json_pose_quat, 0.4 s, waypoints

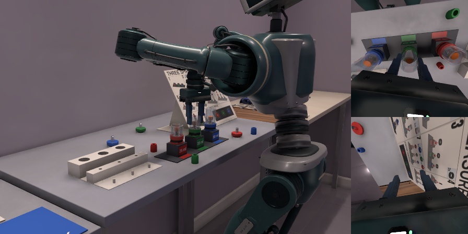R 420 -320 217, 0 0 -100, 100 1 0, 54. L 280 90 105, -1 0 -100, 32 95 0, 40. Base. Camera -427 1144 406, 59 -78 -22, -80 -60 0
{"right": {"position": [0.420, -0.320, 0.217], "rotation": [0.000, -0.705, -0.709, 0.003], "gripper": 0.054}, "left": {"position": [0.280, 0.090, 0.105], "rotation": [0.004, -0.163, -0.987, -0.001], "gripper": 0.040}, "base": [0.000, 0.000, 0.000]}

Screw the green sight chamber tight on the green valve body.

{"left": {"position": [0.281, 0.090, 0.105], "rotation": [-0.003, -0.579, -0.815, 0.000], "gripper": 0.031}}
